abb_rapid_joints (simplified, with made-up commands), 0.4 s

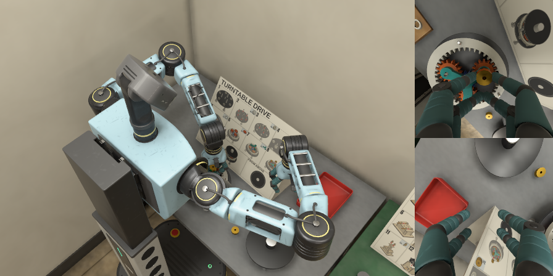R joints 116 80 -123 130 -91 82 94, 363 -296 151, 0 0 -100, -71 70 0, 46, tips 19 -31 131, 19 31 131, -19 31 131, -19 -31 131. L joints 96 3 -106 117 89 -73 -98, 256 -57 110, -1 0 -100, 85 -52 0, 20, tips 18 19 130, 19 -18 131, -19 -7 127, -19 5 126. Torso joints 671. Base. Camera -288 -620 1310, 42 45 -79, 70 -71 -4
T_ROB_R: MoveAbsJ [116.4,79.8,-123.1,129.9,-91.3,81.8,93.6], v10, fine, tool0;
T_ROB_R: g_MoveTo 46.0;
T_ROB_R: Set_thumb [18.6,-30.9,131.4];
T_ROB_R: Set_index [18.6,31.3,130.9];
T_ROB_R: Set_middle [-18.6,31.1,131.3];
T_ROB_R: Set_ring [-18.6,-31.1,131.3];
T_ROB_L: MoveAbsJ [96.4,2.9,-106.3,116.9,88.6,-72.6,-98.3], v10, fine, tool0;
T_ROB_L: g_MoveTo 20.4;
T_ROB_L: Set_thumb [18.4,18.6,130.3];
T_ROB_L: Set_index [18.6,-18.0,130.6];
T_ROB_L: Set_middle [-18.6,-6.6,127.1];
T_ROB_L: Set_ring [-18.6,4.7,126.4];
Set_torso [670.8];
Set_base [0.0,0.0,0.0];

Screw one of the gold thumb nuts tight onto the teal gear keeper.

T_ROB_R: MoveAbsJ [116.2,79.8,-123.2,129.9,-91.5,81.6,93.6], v10, fine, tool0;
T_ROB_R: g_MoveTo 45.9;
T_ROB_R: Set_index [18.6,31.0,130.9];
T_ROB_R: Set_middle [-18.6,30.7,131.0];
T_ROB_R: Set_ring [-18.6,-30.7,131.0];
T_ROB_L: MoveAbsJ [97.4,4.7,-107.4,120.8,88.0,-72.0,-155.5], v40, fine, tool0;
T_ROB_L: g_MoveTo 5.9;
T_ROB_L: Set_thumb [18.4,4.7,125.5];
T_ROB_L: Set_index [18.6,4.9,120.6];
T_ROB_L: Set_middle [-18.6,3.6,121.8];
T_ROB_L: Set_ring [-18.6,-4.5,121.5];
Set_torso [671.8];
Set_base [-0.1,0.0,0.0];
